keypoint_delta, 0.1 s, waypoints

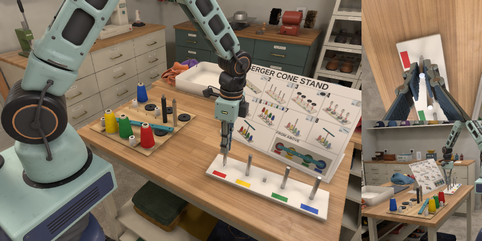R 133 493 605, 0 100 0, 47 0 88, 10. Base. Camera 597, -1 54 84, 100 3 0

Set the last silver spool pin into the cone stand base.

R499500500506500509497499491 B500501500
